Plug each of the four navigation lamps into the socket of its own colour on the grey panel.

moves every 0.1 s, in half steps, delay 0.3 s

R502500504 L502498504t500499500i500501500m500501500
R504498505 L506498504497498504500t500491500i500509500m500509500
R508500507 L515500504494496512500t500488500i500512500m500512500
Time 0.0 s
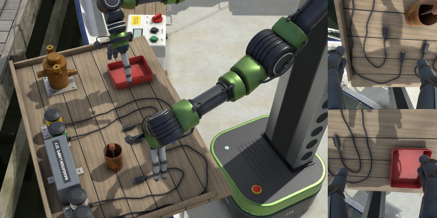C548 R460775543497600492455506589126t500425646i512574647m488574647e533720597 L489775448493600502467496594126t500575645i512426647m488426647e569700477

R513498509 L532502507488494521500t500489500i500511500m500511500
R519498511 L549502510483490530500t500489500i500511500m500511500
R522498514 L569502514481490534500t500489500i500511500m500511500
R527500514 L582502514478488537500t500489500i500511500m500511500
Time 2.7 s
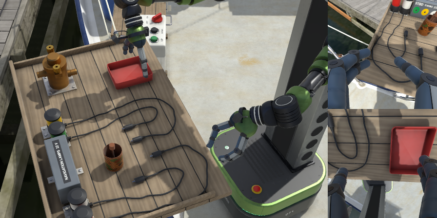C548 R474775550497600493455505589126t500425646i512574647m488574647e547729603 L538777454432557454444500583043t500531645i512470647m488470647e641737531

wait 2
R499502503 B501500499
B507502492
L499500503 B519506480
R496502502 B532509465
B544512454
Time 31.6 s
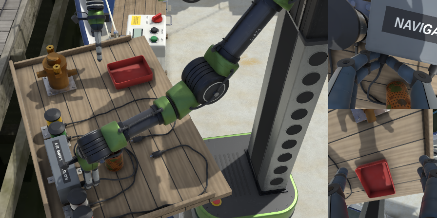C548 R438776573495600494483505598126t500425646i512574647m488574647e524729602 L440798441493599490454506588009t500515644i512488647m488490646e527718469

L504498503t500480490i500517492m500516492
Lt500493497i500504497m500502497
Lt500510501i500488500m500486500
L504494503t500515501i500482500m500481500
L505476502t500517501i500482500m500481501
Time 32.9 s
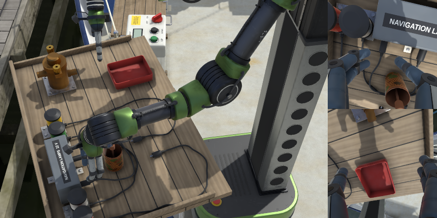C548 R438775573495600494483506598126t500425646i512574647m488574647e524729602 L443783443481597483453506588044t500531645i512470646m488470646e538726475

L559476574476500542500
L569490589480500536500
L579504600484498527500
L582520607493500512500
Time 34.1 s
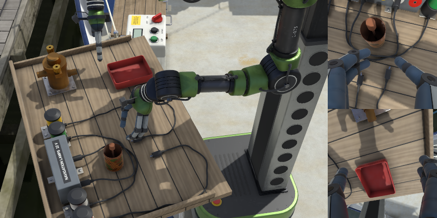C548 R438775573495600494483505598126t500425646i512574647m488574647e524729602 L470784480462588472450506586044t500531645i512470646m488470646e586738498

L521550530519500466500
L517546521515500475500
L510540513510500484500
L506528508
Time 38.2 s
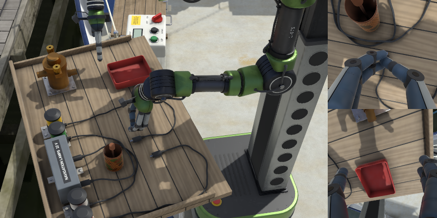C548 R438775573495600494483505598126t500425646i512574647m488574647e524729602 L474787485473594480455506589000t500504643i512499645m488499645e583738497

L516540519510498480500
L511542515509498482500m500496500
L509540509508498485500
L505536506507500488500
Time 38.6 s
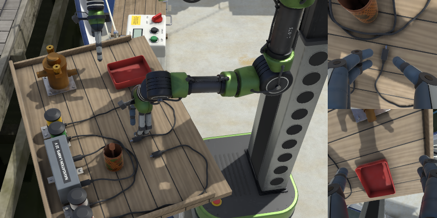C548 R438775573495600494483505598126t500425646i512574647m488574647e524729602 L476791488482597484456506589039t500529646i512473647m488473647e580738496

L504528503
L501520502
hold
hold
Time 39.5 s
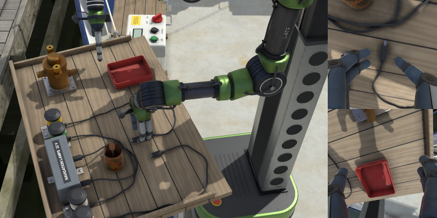C548 R438775573495600494483505598126t500425646i512574647m488574647e524729602 L477800489491599489456506590043t500531646i512470646m488470647e575738495

L501532502500494500500t500494500i500504500m500505500
L501522502t500495500i500504500m500505500
L501514502t500494500i500504500m500505500
Lt500495500i500504500m500505500
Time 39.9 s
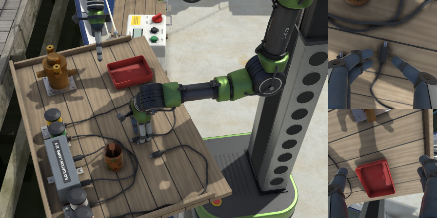C548 R438775573495600494483505598126t500425646i512574647m488574647e524729602 L477804489493599489454507588033t500525646i512475646m488475647e575738495

L503506501t500495500i500504500m500505500
Lt500495500i500504500m500505500
Lt500495500i500504500m500505500
Lt500495500i500504500m500505500
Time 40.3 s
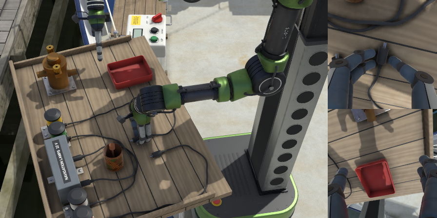C548 R438775574495600494483506598126t500425646i512574647m488574647e524729602 L477805490492599489452506588022t500520646i512480646m488481647e575738495

Lt500495500i500504500m500505500
Lt500500499i500504500m500500499
Lt500499499i500501500m500502499
Lt500489496i500507498m500509497
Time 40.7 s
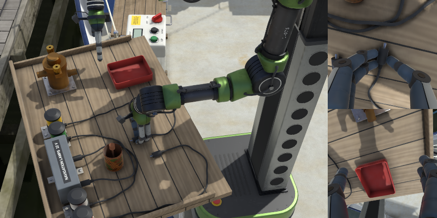C548 R438775573495600494483505598126t500425646i512574647m488574647e524729602 L477805490492599489452506588014t500516646i512484646m488486647e575738495

Lt500479491i500513494m500516494
Lt500474487i500519491m500521491
Li500519491
L504502503
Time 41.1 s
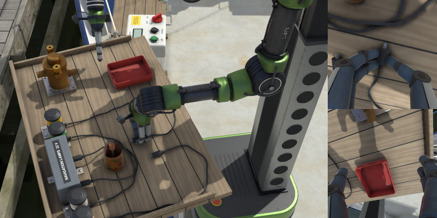C548 R438775573495600494483505598126t500425646i512574647m488574647e524729602 L477806489492599489452506588011t500514645i512486647m488487647e575738495

L504498503t500477488m500521491
L504494503i500519491
L504490503
L503478501
L500462500499502503500
L496440497495504509500
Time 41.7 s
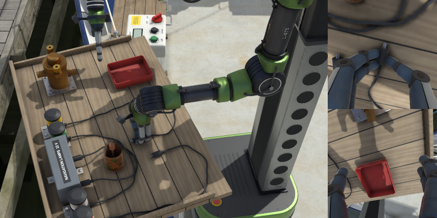C548 R438775573495600494483505598126t500425646i512574647m488574647e524729602 L477806489493599489452506588009t500513644i512486646m488487646e575738495

L492422493489506519500
L487414486484508527500
L482414480481508535500
L476422474480510541500
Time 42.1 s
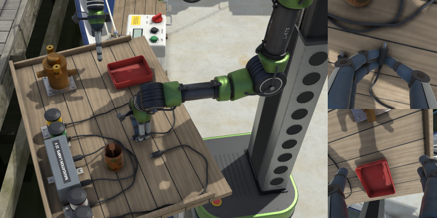C548 R438775573495600494483505598126t500425646i512574647m488574647e524729602 L477801489491599489453506588009t500513644i512486646m488487647e576738495

L471430467479510543500
L467436463480510543500
L459440455480510543500
L449444444483512539500
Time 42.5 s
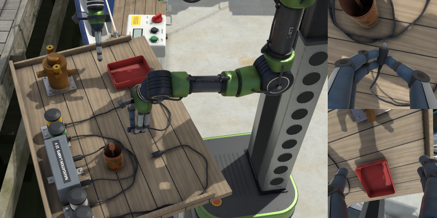C548 R438775573495600494483506598126t500425646i512574647m488574647e524729602 L474787486474595481456506589009t500513644i512486646m488487647e582738497

L436446431485514534500
L425452421492516520500
L418464415500516500500
L418476417505516482500
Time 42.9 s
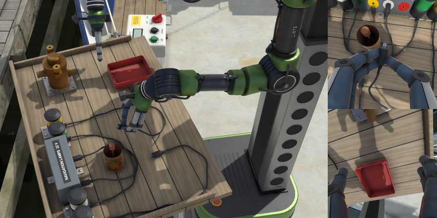C548 R438775573495600494483505598126t500425646i512574647m488574647e524729602 L467778479452584474460506591009t500513644i512486646m488487647e585738498

L427490426510514469500
L440502438512512459500
L450510451512510455500
L459518460511510453500
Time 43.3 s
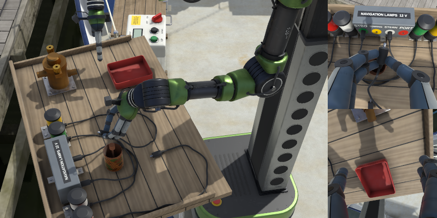C548 R438775573495600494483505598126t500425646i512574647m488574647e524729602 L454771466445580477468506594009t500513644i512486646m488487647e571738493

L464524466511510453500
L471532472510510455500
L475540476509508458500
L483544484505506469500
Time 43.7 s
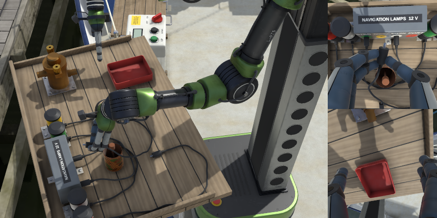C548 R438775573495600494483505598126t500425646i512574647m488574647e524729602 L445773457464592485475506597009t500513644i512486646m488487647e549732483

L489542492504504480500
L496534497502502490500
hold
L503508501t500478489i500520490m500521490
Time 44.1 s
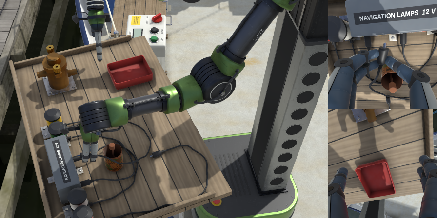C548 R438775573495600494483505598126t500425646i512574647m488574647e524729602 L441780452486599491481506598009t500513644i512486646m488487647e532723475

hold
hold
hold
L504516503
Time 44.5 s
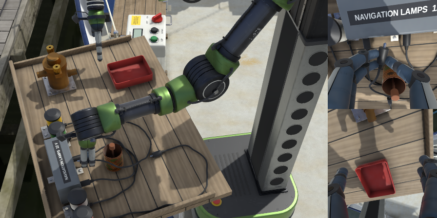C548 R438775573495600494483505598126t500425646i512574647m488574647e524729602 L440784452490599492483506598009t500513644i512486646m488487647e528720474

L504534503
L502554504500496500500
L501560506500492500500
L500554509499482498500
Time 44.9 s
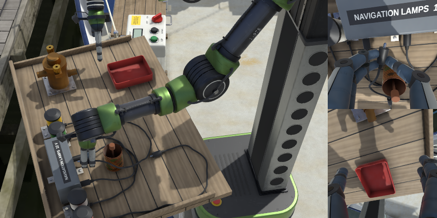C548 R438775573495600494483505598126t500425646i512574647m488574647e524729602 L440786452490599492483506598009t500513644i512486646m488487647e528720474

L502542513499470498500
L500528513499464498500
L501516515500462500500
L500508513500468500500
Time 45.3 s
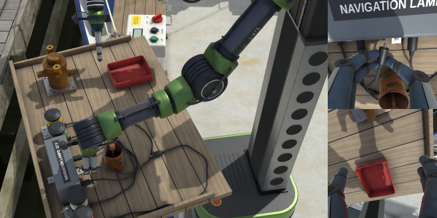C548 R438775573495600494483505598126t500425646i512574647m488574647e524729602 L440795452492599492477506597009t500513644i512486646m488487647e527719473

L501502511498476501500
L501500506498484501500
L500498504
L493498499
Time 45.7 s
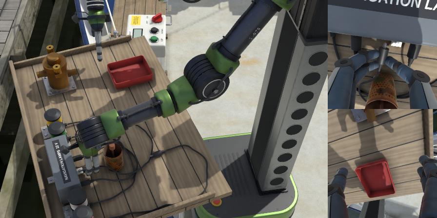C548 R438775573495600494483505598126t500425646i512574647m488574647e524729602 L440798454494599490459506591009t500513644i512486646m488487647e529721475

L482496495
L479496492
L479496492
L481494493
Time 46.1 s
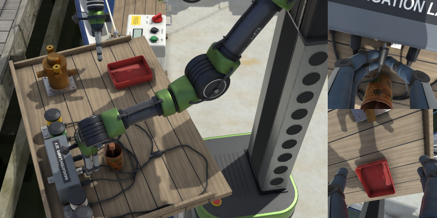C548 R438775573495600494483505598126t500425646i512574647m488574647e524729602 L439798454494599489454507589009t500513644i512486646m488487647e529721476

L481494493
L479492492
L476492491
L479492492
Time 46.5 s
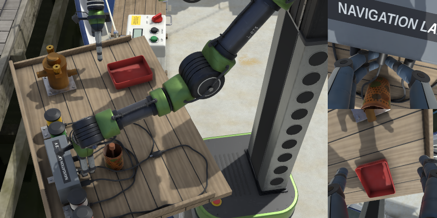C548 R438775573495600494483505598126t500425646i512574647m488574647e524729602 L436798453495599490454507589009t500513644i512486646m488487647e525718474

L483492493t500476487i500518492
L489494496
L497496499
L504496500
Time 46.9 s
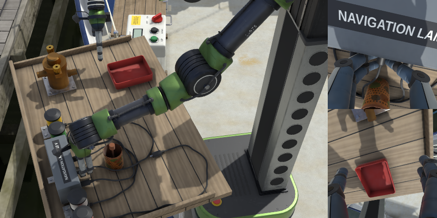C548 R439775574495600494483506598126t500425646i512574647m488574647e524729602 L435798452496599490454507589009t500513644i512486646m488487647e522715473

L510498502
L511498504
hold
hold
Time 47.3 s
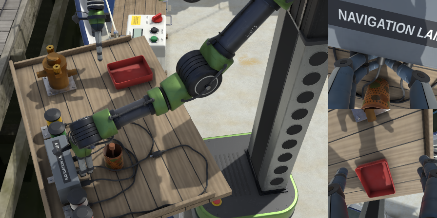C548 R438775573495600494483505598126t500425646i512574647m488574647e524729602 L435798453495599490454507589009t500513644i512486646m488487647e523716474

hold
hold
L505498502t500488495i500510497m500511496
L504498503t500499500i500501500m500501500
Lt500501500i500499500m500499500
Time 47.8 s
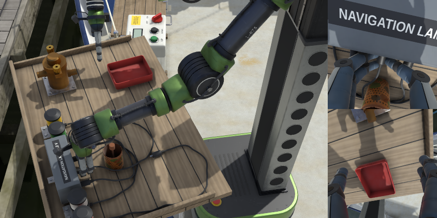C548 R438775573495600494483505598126t500425646i512574647m488574647e524729602 L435798453494599489454507589009t500513644i512486646m488487647e525718474

L505496502t500502500i500497500m500497500
L505478502t500503499i500496499m500496499
L506456504499500503500t500508500i500492500m500490500
L512432507493500514500t500515500i500488500m500486500
L521420512488500526500t500512501
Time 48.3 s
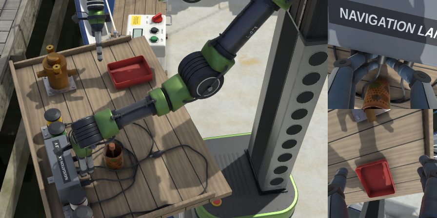C548 R438775573495600494483505598126t500425646i512574647m488574647e524729602 L435798453494599489454507589014t500516645i512484646m488486647e525717474

L531422514481500535500
L536430516478498542500
L542444518477498544500i500498500
L543454520475498545500
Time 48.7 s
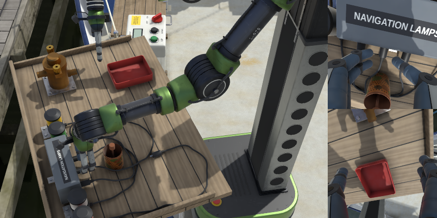C548 R438775573495600494483505598126t500425646i512574647m488574647e524729602 L436790453489599487454507588038t500528645i512473646m488473647e531723477

L547462520475498545500
L550468521475500545500
L555476523475500545500
L563482525475498545500
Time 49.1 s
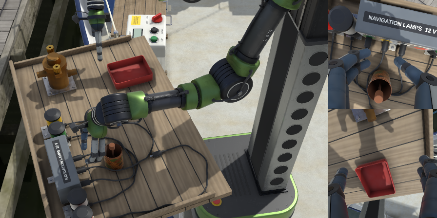C548 R438775573495600494483506598126t500425646i512574647m488574647e524729602 L441780455467591476452506587042t500530645i512471646m488471647e550733485

L576490530477498544500
L590496535478498542500
L607508540483498530500
L618520544490496516500
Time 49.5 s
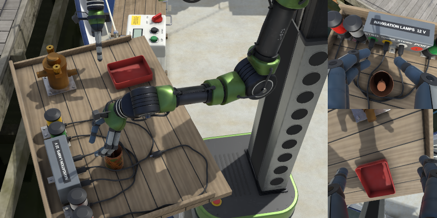C548 R438775573495600494483506598126t500425646i512574647m488574647e524729602 L449775458446576464450506586043t500530645i512470646m488471647e569737492

L618532544502496495500
L607538540512496479500
L590538535519498466500
L574538529523498460500
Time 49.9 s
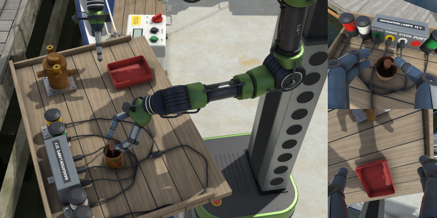C548 R438775573495600494483506598126t500425646i512574647m488574647e524729602 L464776463434562457448505585043t500530645i512470646m488471647e592737501

L561536522524498458500
L551534520526498457500
L545534516526498457500
L541536516525498455500
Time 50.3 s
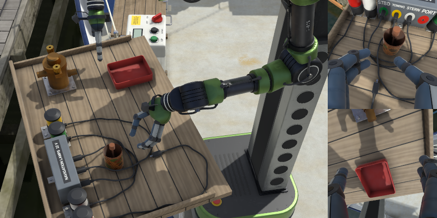C548 R438775573495600494483505598126t500425646i512574647m488574647e524729602 L480782469444573461447505585043t500530645i512470646m488471647e602735504

L537538513525498455500
L532538511526498457500
L527538509523498460500
L521536508521498466500
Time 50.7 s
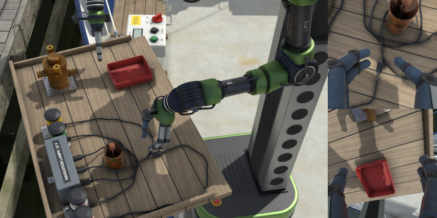C548 R438775573495600494483505598126t500425646i512574647m488574647e524729602 L488788472464589472448506585043t500530645i512470646m488471647e598736503

L516536506515500475500
L512534506510500484500
L509526505505500491500
hold
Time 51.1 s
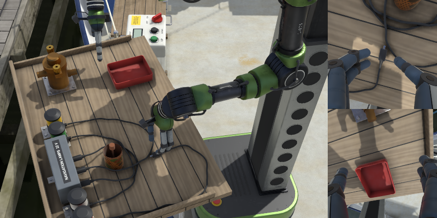C548 R438775573495600494483505598126t500425646i512574647m488574647e524729602 L493795473485598484448506585043t500530645i512470646m488471647e590737501

hold
hold
hold
L504514505t500495500i500504500m500505500
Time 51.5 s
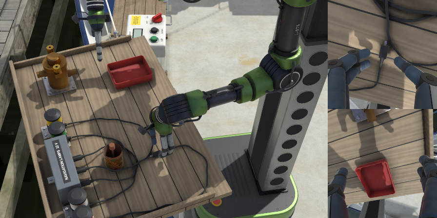C548 R438775573495600494483505598126t500425646i512574647m488574647e524729602 L494799474493599488449506586043t500530645i512470646m488471647e587738500

L507528506500502500500
L509536505t500495500i500504500m500505500
L504530505t500495500i500504500m500505500
L500522500t500495500i500504500m500505500
L496512500t500495500i500504500m500505500
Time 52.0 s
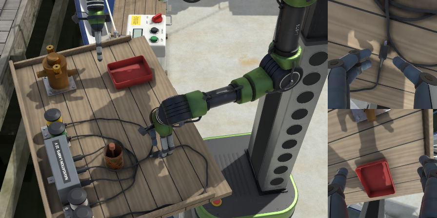C548 R438775573495600494483505598126t500425646i512574647m488574647e524729602 L495801474493599488449506586036t500527645i512473646m488474647e587738500

L496508500t500495500i500504501m500505500
L497506499t500496500i500504500m500505500
Lt500496500i500504500m500505500
Lt500496501i500505500m500505500
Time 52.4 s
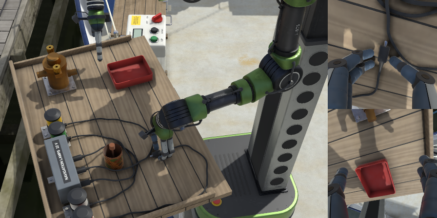C548 R438775573495600494483505598126t500425646i512574647m488574647e524729602 L495805474493599489449506586026t500521645i512477646m488479647e587738499

Li500505500m500505500
Lt500496500i500505500m500505500
Lt500501500i500505500m500500499
Li500502500m500500499
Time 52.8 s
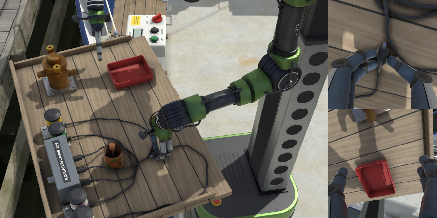C548 R438775574495600494483506598126t500425646i512574647m488574647e524729602 L494805474493599489449506586016t500516645i512482646m488485647e586738499

L503506501t500490496i500506497m500509497
Lt500480491i500513494m500517494
Lt500473487i500519492m500521491
Li500519492
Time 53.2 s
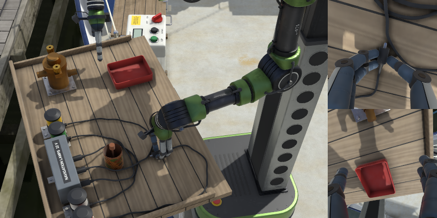C548 R438775573495600494483505598126t500425646i512574647m488574647e524729602 L494805474493599489449506586014t500516645i512485647m488486647e586738499

L504502503t500476488
L503500501t500477488i500519491
L503496501
L503492501
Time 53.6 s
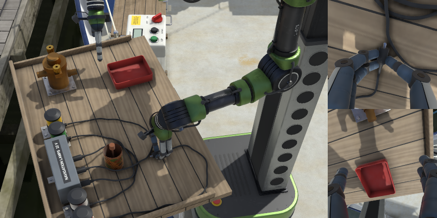C548 R438775573495600494483505598126t500425646i512574647m488574647e524729602 L494806474493599489449506586009t500513644i512486646m488488646e586738499

L501478502499500503500
L497462504498500505500
L491446504494500512500
L481434507488502521500
L468430507481502531500
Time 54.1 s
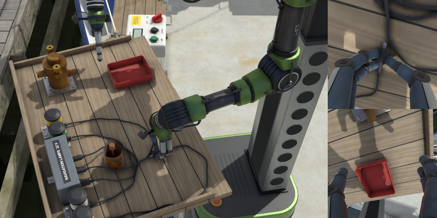C548 R438775573495600494483505598126t500425646i512574647m488574647e524729602 L494805473493599488449506586009t500513644i512486646m488488646e587738499

L459434506476502538500
L450440506475502541500
L442444508474502543500m500521490
L429448509476502542500
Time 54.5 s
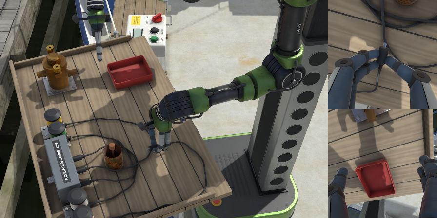C548 R438775573495600494483505598126t500425646i512574647m488574647e524729602 L491796474483597484449506586009t500513644i512486646m488488646e590737500

L416450509478504542500
L399454511481504535500
L383458509486504527500
L369466509494504512500
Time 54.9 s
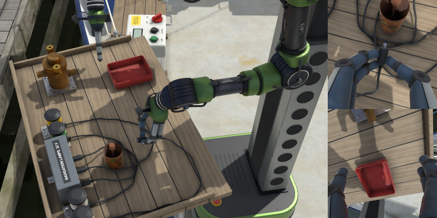C548 R438775573495600494483505598126t500425646i512574647m488574647e524729602 L481786474462588471449506586009t500513644i512486646m488488646e595737501

L365478509504504494500
L372492510512504479500
L386504508518502467500
L403514506520502462500
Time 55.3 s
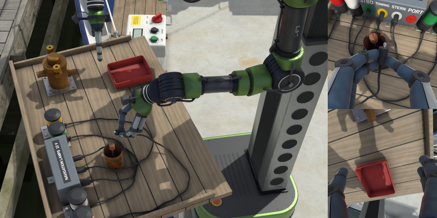C548 R438775573495600494483505598126t500425646i512574647m488574647e524729602 L464779475448578465450505586009t500513644i512486646m488488646e587738498

L418522504522502458500
L430532502521502457500
L441542502523504456500t500478489i500520491
L451552503520502459500
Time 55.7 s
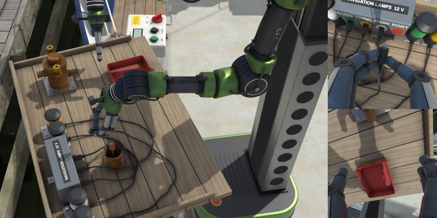C548 R438775573495600494483505598126t500425646i512574647m488574647e524729602 L444780477460587472452506587009t500513644i512486646m488488646e561736493

L461562503519502465500
L475562503514502473500
L487558502
L496542502
